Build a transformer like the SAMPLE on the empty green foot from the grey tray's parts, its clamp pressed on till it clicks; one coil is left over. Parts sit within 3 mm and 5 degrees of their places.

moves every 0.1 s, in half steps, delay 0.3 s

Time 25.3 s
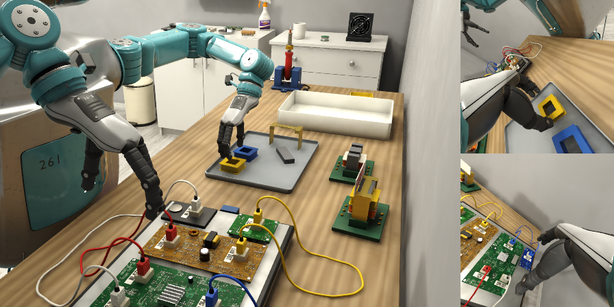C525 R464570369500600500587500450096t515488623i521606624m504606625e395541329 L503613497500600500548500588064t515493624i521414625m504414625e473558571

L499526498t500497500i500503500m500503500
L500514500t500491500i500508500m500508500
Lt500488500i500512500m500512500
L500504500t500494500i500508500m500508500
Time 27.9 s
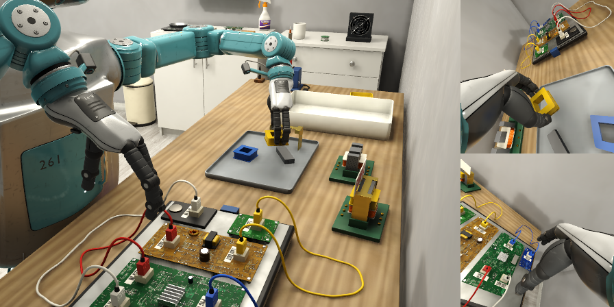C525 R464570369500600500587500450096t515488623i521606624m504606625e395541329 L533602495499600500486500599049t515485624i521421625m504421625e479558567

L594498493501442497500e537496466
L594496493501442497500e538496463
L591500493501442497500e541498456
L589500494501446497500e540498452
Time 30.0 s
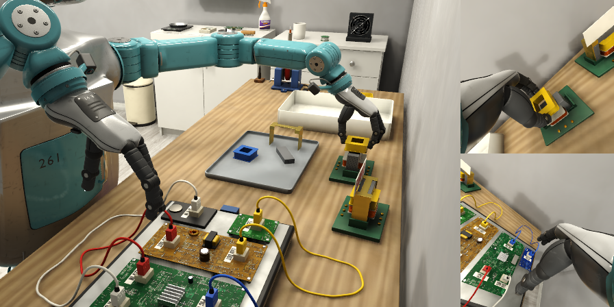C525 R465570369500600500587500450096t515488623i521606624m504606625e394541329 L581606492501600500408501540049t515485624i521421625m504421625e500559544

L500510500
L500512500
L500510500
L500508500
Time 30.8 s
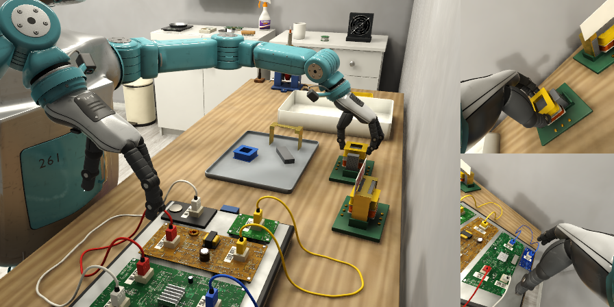C525 R464570369500600500587500450096t515488623i521606624m504606625e394541329 L581610492501600500408501540049t515485624i521422625m504421625e500560544

L502508499
L500510500
L500510500
L500510500
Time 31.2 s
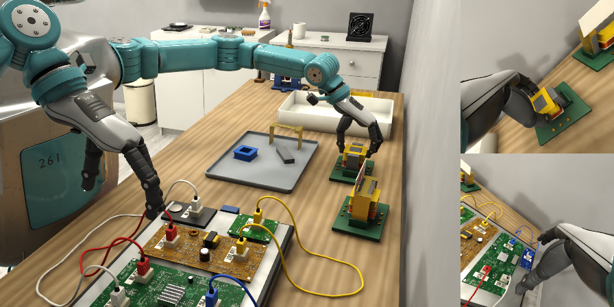C525 R464570369500600500587500450096t515488623i521606624m504606625e394541329 L581612492501600500408501540048t516485624i521422625m504421625e500561544

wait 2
Lt501489499i500506499m500503499
L500508500t500501500i500501500m500501500
L500506500i500499500m500499500
L500502500t500501500i500498500m500498500
L500490500t500501500i500497500m500497500
L497476502499500503500t500502500i500497500m500497500
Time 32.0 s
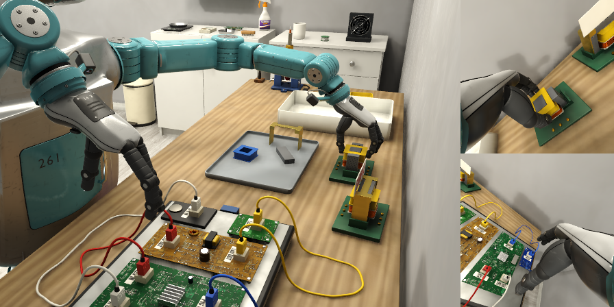C525 R464570369500600500587500450096t515488623i521606624m504606625e394541329 L581612492502600500408501540051t515487624i522421625m504421625e500561544

L486464507499496503500t500508500i500492500m500492500
L472460516499488503500t500508500
L449472529501478502500t500506500
L427486538501470502500t500495500i499504500m500504500
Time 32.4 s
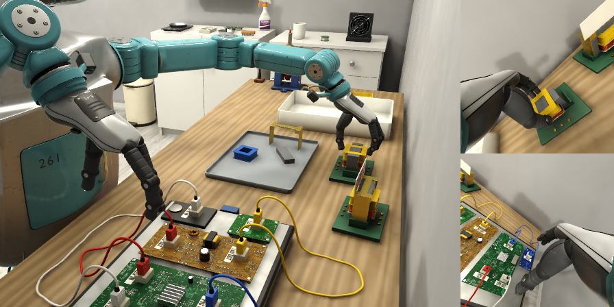C525 R464570369500600500587500450096t515488623i521606624m504606625e394541329 L580609492500600500408500539056t515489624i522418625m504418625e500561544

L413498546500466500500t500488500i499511500m500511500
L408500546500464500500t500487500i500512500m500512500
L407500547499464503500t500496500i500502500m500501500
L411500547499464503500t500491499i500505499m500502499
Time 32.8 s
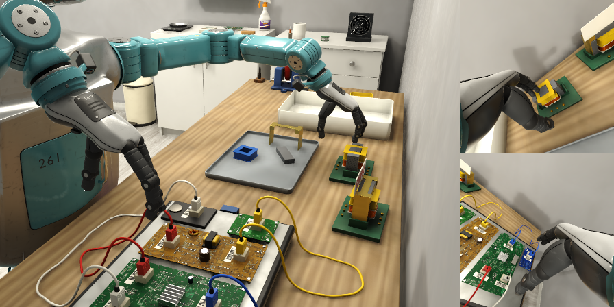C525 R465570369500600500587500450096t515488623i521606624m504606625e394541329 L568604499500600500403500523063t515492624i521414625m504414625e493558553

L420502543501468502500t500498500i500502500m500503500
L434504534501472502500t500497500i500504500m500503500e460500526
L453506524501480502500t501491498i500508499m500506499e473504518
L471508514499488503500t500499500i500501500m500501500e484504513
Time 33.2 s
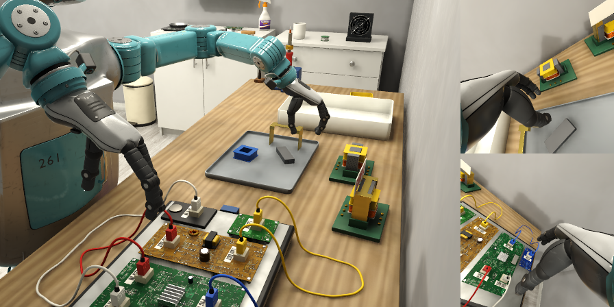C525 R464570369500600500587500450096t515488623i521606624m504606625e394541330 L551604508500600500400500500048t515483624i521421625m504420625e481557565

L486508507t500502500i500499500e493500507
L493508504501498502500i500496501e498500504
Le501500502
hold
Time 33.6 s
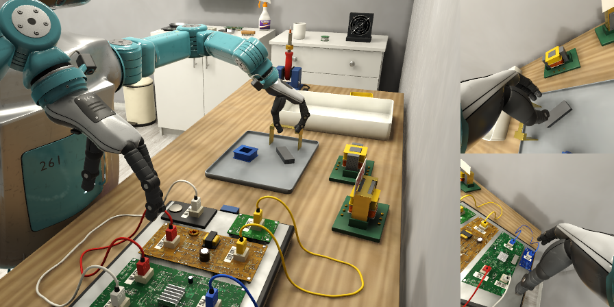C525 R465570369500600500587500450096t515488623i521606624m504606625e395541329 L540605513500600500401500484035t516477623i521428625m504426625e474558570

hold
hold
L500510500
L500520500
L500536500
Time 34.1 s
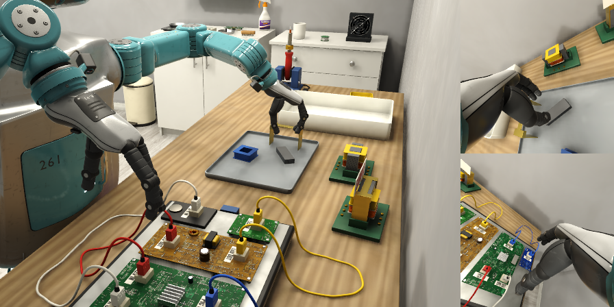C525 R464570369500600500587500450096t515488623i521606624m504606625e395541329 L540606514500600500401500483041t515481624i521425626m504425625e474557570

L499550498
L499558498499498498500
L499556498
L500542500
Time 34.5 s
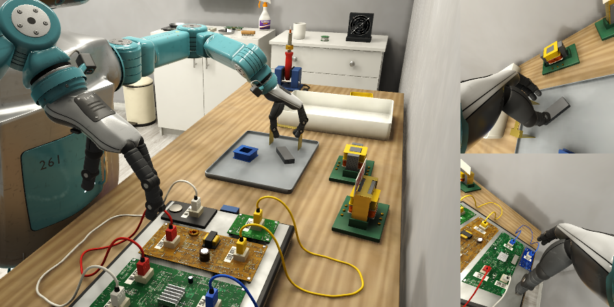C525 R464570369500600500587500450096t515488623i521606624m504606625e395541329 L540610514499600501401499483041t515481624i521425626m504425625e474558570

L500526500t500497500i500503500m500502500
L500514500t500492500i500509500m500508500
L500506500t500488500i500512500m500512500
L500504500t500489500i500511500m500512500
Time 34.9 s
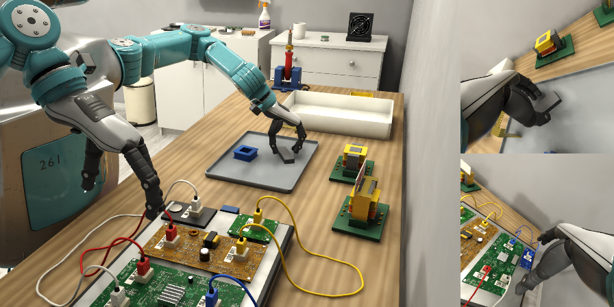C525 R464570369500600500587500450096t515488623i521606624m504606625e395541329 L540621513500600500402500483041t515481624i521425626m504425625e475559569

L500504500t500495500i500506500m500505500
Lt500498499i500503499m500500499
Lt501490497i500507497m500502498
Lt502483495i499511496m500504498
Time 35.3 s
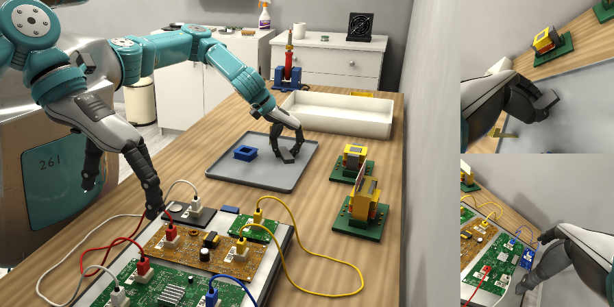C525 R464570369500600500587500450096t515488623i521606624m504606625e395541329 L540623513500600500402500482024t515473624i521434626m504434626e475559569

Li499512496m500505498
L500500500t501483495i499513496m500506498
L500490500
L500474500
L500448500
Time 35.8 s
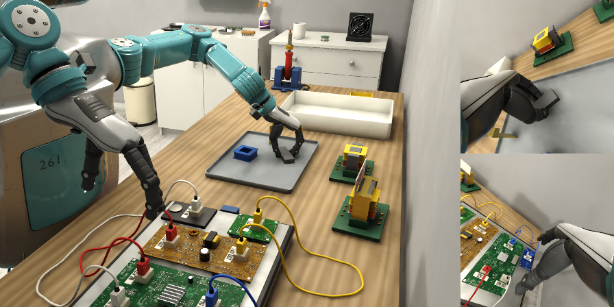C525 R464570369500600500587500450096t515488623i521606624m504606625e395541329 L540623513500600500402500482023t515472624i521435625m504434625e475559569

L500424500
L503412498
L509414496498504501500
L524436486498510501500
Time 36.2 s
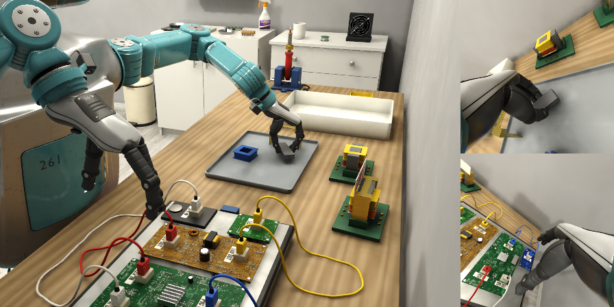C525 R465570369500600500587500450096t515488623i521606624m504606625e395541329 L540620513500600500402500483023t515473624i521435625m504434625e475558570

L541462478500518500500
L562488467502526499500
L577502461500530500500
L584508457500534500500e556498458
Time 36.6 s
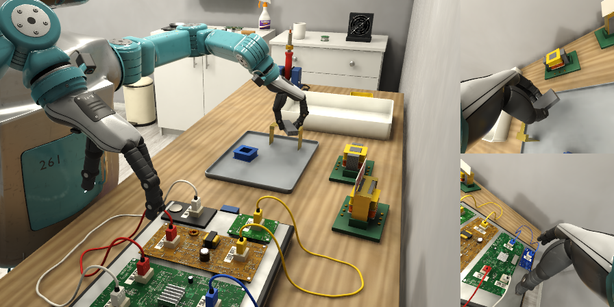C525 R464570369500600500587500450096t515488623i521606624m504606625e395541329 L542602512500600499401500486023t515473624i521435625m504434625e475557569

L587508454499536498500
L587504454501536497500
L583510455501534497500
L573508462499530498500
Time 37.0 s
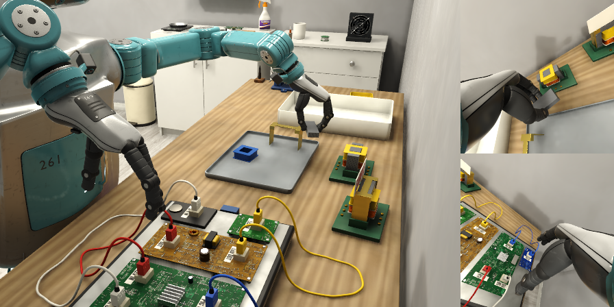C525 R465570369500600500587500450096t515488623i521606624m504606625e395541329 L557601504498600500400498507023t515473624i521435625m504434625e485558562

L560508470499524498500
L542508480499516498500
L524510486501510497500
L512508492
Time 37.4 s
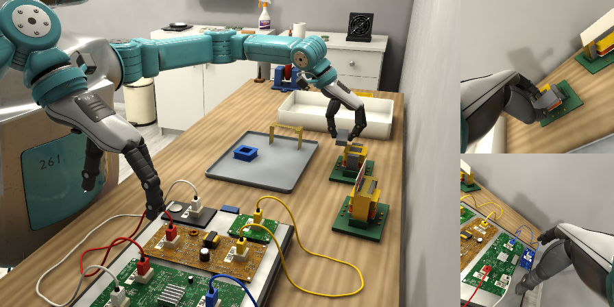C525 R465570369500600500587500450096t515488623i521606624m504606625e394541329 L574603495499600500405499532023t515473624i521435625m504434625e496558550

L506504498
L502502499
hold
hold
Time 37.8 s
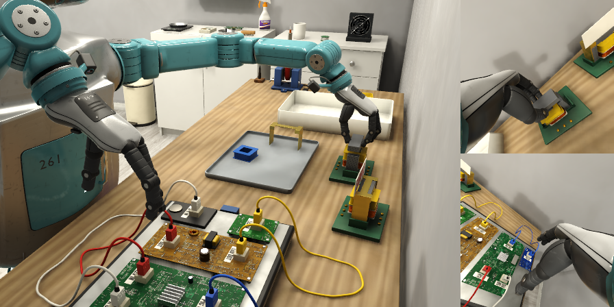C525 R465570369500600500587500450096t515488623i521606624m504606625e394541329 L581605492500600500408500540023t515473624i521435625m504434625e500559544

hold
hold
L499502498
L498504497501502502500
L496506498
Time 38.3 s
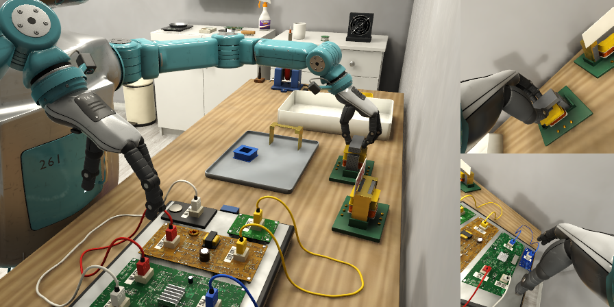C525 R465570369500600500587500450096t515488623i521606624m504606625e394541329 L581605491500600500408500540023t515473624i521435625m504434625e500559544

L497508499
L500508500
L500506500
hold
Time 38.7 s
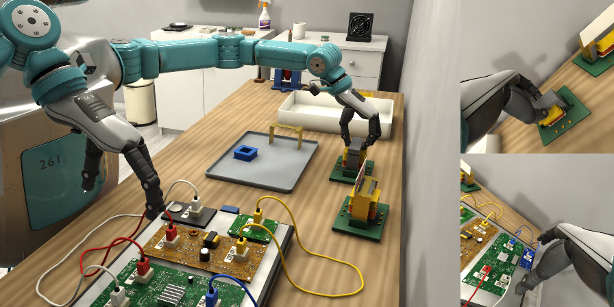C525 R465570369500600500587500450096t515488623i521606624m504606625e394541329 L581606491499600500409499541023t515473624i521435625m504434625e500560544

hold
Lt501491498i500506498m500503499
Lt500501500i500501500m500501500
L500500500i500499500m500499500
L500496500
L498486501t500500499i500499500m500499500e498488504
L496474505t500499500
L480464520t500506500i500493500m500494500
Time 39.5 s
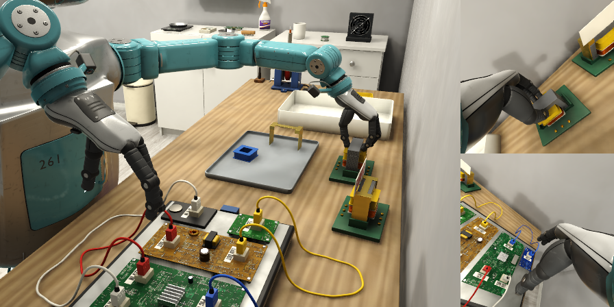C525 R464570369500600500587500450096t515488623i521606624m504606625e394541329 L581607491499600500409499541026t515475624i521434626m504433625e500560544

L462466540497500499500t500504501i500496500m500496500
L443478562t500509500i500491500m500492500
L429492578500502500500t500502500i500498500m500498500
L424500584t500507500i500494500m500493500
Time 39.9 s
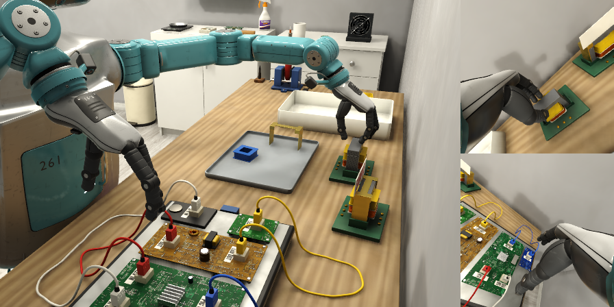C525 R465570369500600500587500450096t515488623i521606624m504606625e395541329 L578602494500600500409499541031t515476624i521430626m504430625e499558546

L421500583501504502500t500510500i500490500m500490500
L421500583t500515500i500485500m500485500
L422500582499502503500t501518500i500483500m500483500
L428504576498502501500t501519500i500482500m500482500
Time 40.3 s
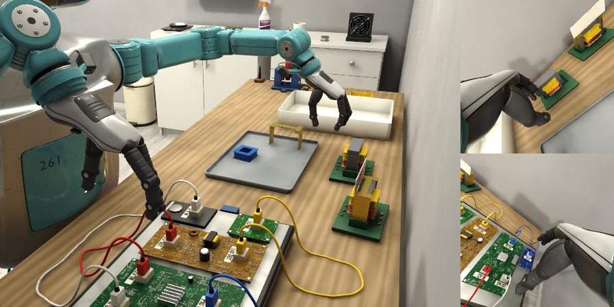C525 R464570369500600500587500450096t515488623i521606624m504606625e395541329 L563600510501600500409501541044t515483624i521424626m504424625e485558562

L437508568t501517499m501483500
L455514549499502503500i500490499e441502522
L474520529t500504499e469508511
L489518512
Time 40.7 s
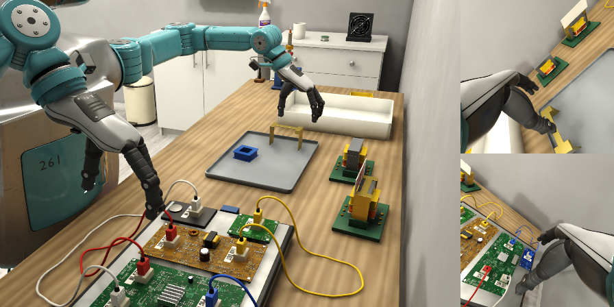C525 R464570369500600500587500450096t515488623i521606624m504606625e395541329 L547600527501600500410501543087t515505625i521401626m504403625e466557574

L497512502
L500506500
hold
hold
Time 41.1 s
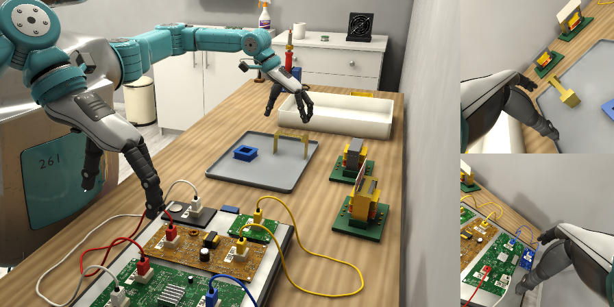C525 R464570369500600500587500450096t515488623i521606624m504606625e394541329 L542604532500600499410500544096t515511623i521397625m505395625e457558577

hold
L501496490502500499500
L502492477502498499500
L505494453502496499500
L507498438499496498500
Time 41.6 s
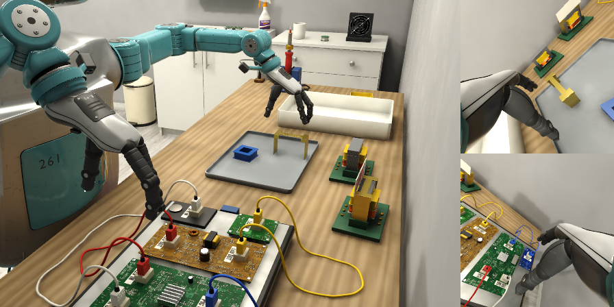C525 R464570369500600500587500450096t515488623i521606624m504606625e394541329 L542604532499600499410500544096t515511623i521397625m505395625e457558577

L506500441499496498500
L505500456500496500500
L501502473
L502504484
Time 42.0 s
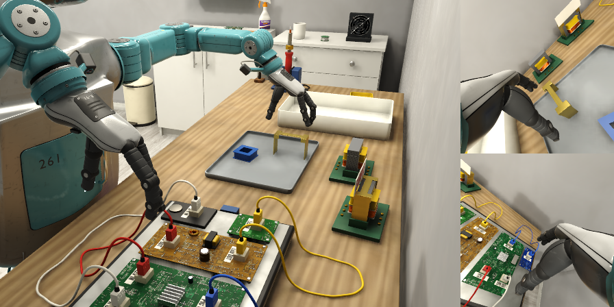C525 R464570369500600500587500450096t515488623i521606624m504606625e394541329 L542603525500600500409500542096t515511623i521397625m505395625e462557576

L501502494
hold
hold
L499508498
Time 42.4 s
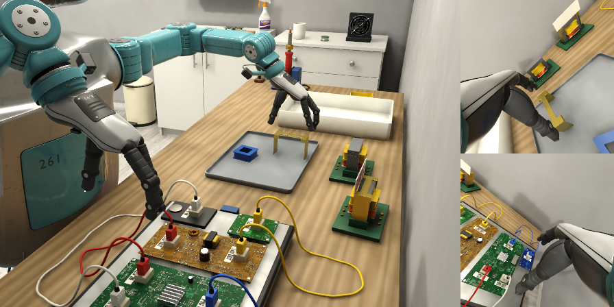C525 R464570369500600500587500450096t515488623i521606624m504606625e394541329 L543603517500600500408500540096t515511623i521397625m505395625e466557574

L499518498
L499530498
L499538498
L499536498
L502524499t500498501i500502501m500503500
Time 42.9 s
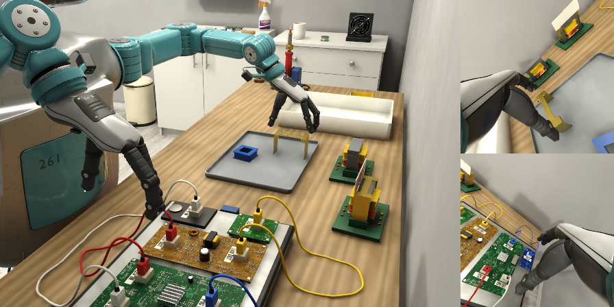C525 R464570369500600500587500450096t515488623i521606624m504606625e394541329 L543605517500600500408500540096t515511623i521397625m505395625e466557574

L500512500t500493501i500507500m500508500
L500506500t500488501i500511500m500512500
L500504500t500493501i500505500m499500500
Lt500483504i500507502m500501500
